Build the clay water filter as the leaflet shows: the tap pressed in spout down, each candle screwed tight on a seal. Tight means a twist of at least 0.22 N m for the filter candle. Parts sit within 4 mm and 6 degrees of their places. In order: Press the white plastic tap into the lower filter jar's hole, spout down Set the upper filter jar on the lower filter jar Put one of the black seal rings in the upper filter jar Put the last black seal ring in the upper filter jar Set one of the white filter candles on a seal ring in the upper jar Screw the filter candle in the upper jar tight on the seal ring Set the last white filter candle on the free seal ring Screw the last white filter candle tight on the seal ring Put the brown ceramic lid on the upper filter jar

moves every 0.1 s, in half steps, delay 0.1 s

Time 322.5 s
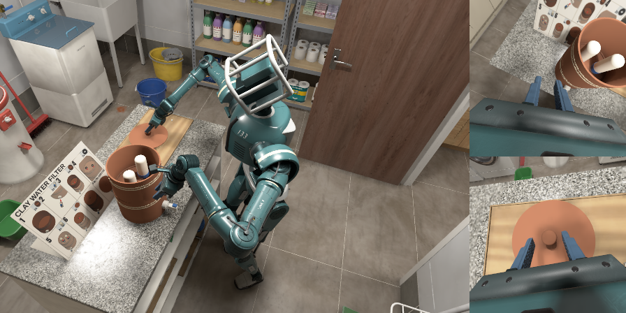C547 R392815587443582507512500599054e477725614 L438745425442582502504500600026e514715365

R487536505502500500500
R489532504
R493524503e484506490
R496516501e487498493
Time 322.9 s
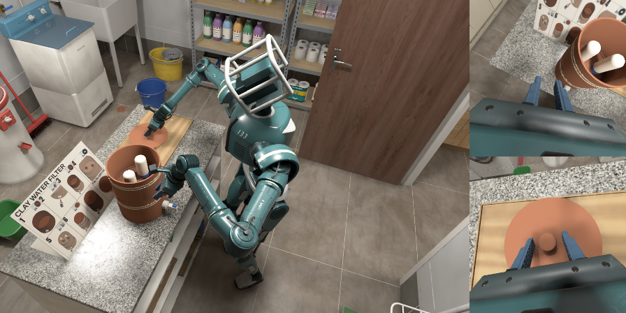C547 R389822588443582507512499599054e472729611 L438745425442582502504500600026e514715365

R496506499e495498497
hold
hold
hold
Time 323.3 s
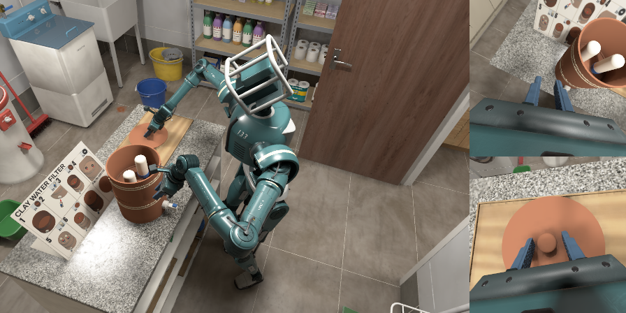C547 R389823588443582507512499599054e470729610 L438745425442582502504500600026e514715365

R500500500500500500470
hold
hold
hold
hold
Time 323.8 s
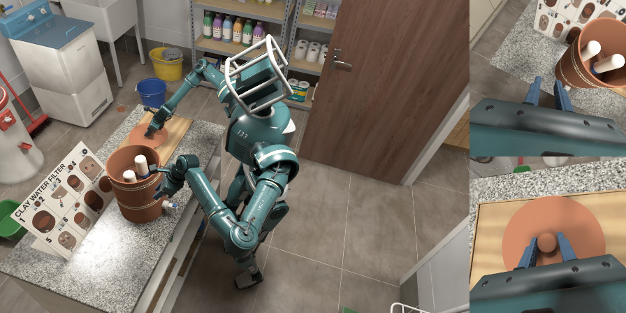C547 R389823588443582507512500599036e470729610 L438745425442582502504500600026e514715365

hold
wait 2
R500490502
R500478502
R499456496
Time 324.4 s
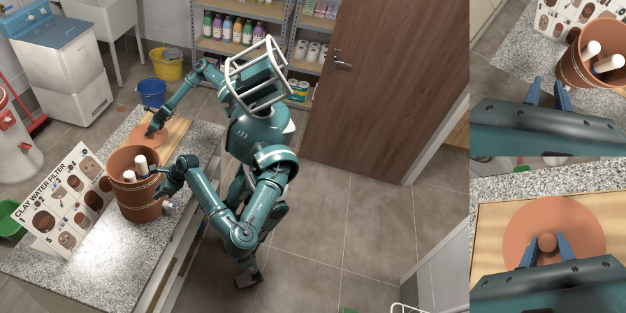C547 R389823588443582508512499599035e471729610 L438745425442582502504500600026e514715365

R498436489500498502500
R500416482502496502500
R501406474502492502500
R504402462502490502500
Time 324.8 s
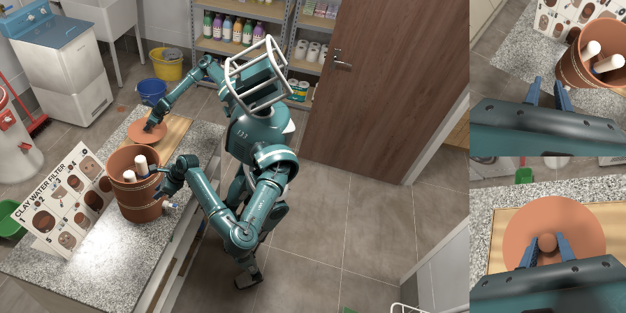C547 R389809586443582507510499599035e475725613 L438745425442582502504500600026e514715365

R504400454502486502500
R504400444503484505500
R505400440503484505500
R505402436502484502500
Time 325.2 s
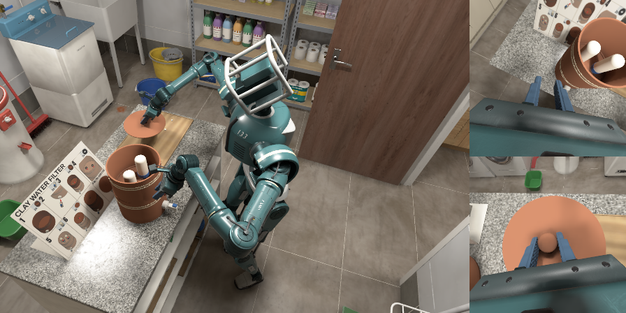C547 R390789576442581503500497600035e480722616 L438745425442582502504500600026e514715365

R508402434502482502500
R509406430503482505500
R509408428503482505500
R508410424502480502500
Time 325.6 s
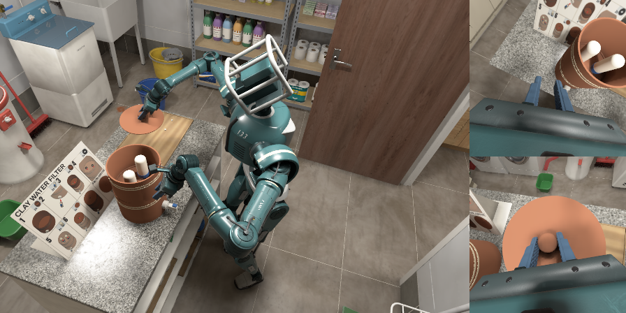C547 R392770562441581497488495599035e479721615 L438745425442582502504500600026e514715365

R511414420502480502500
R514420415502480502500e458482477 Le502500500
R517426412502478502500
R517432408502478502500
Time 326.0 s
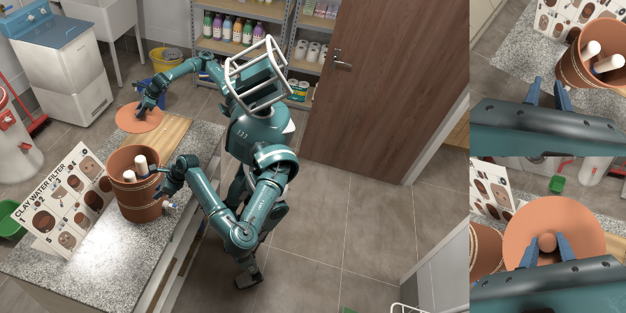C547 R394753545442581489473494596035e472719612 L438745425442582502504500600026e514715365

R520444404502478500500
R521452400502478500500
R523460399500476500500
R526470397498478500500e449480450
